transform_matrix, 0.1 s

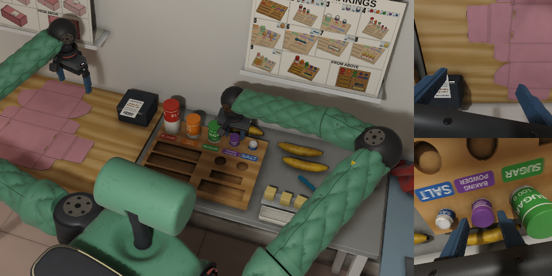R 700 105 76, 19 5 -98, -23 97 0, 45. L 480 617 243, 0 0 -100, 0 100 0, 110. Camera -393 -442 1359, 58 35 -73, 52 -85 1
right matrix: -0.955 -0.225 0.194 0.700 -0.220 0.974 0.048 0.105 -0.199 0.003 -0.980 0.076; gripper: 0.045
left matrix: -1.000 -0.001 -0.002 0.480 -0.001 1.000 0.002 0.617 0.002 0.002 -1.000 0.243; gripper: 0.110

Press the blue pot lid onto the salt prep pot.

right matrix: -0.955 -0.226 0.194 0.695 -0.221 0.974 0.048 0.099 -0.200 0.003 -0.980 0.091
